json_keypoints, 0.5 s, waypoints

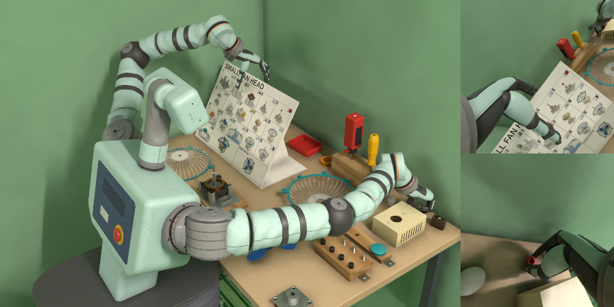R 783 -280 14, 7 8 -99, 76 -65 0, 6, tips 13 25 104, 14 51 105, 6 36 60. L 554 221 312, 0 0 -100, -99 17 0, 81, tips 13 10 103, 18 -89 104, 3 -90 105. Base. Camera -286 -1021 1006, 43 72 -54, 84 -54 -5
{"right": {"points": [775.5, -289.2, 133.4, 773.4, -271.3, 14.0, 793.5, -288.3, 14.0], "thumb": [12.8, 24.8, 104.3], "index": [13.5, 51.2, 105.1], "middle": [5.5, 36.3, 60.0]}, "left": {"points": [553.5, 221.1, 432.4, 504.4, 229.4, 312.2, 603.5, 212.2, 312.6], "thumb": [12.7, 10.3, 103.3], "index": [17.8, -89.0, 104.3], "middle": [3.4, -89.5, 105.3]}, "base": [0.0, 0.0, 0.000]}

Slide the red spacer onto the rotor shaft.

{"right": {"points": [775.6, -289.4, 145.5, 775.9, -273.6, 26.1, 791.2, -286.5, 26.2], "thumb": [13.8, 36.7, 101.3], "index": [14.8, 42.6, 102.4], "middle": [5.6, 36.4, 54.3]}, "base": [0.1, -0.1, 0.000]}
